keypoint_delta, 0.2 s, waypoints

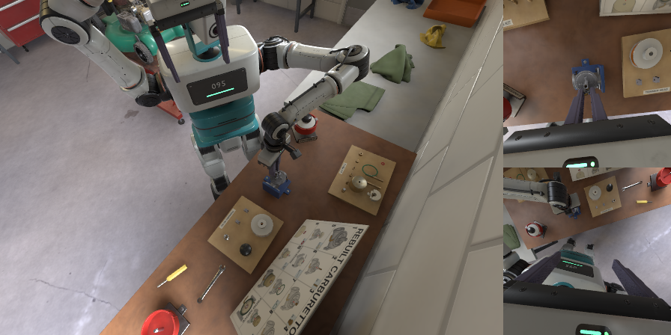R -157 359 520, 0 100 0, -89 0 -46, 128. L 29 757 430, 0 100 0, -58 0 -81, 16. Base. Camera 864, -6 86 51, 100 7 0

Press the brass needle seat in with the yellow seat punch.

R500500500501499498500499501 L500494500500500500500500500 B500500500
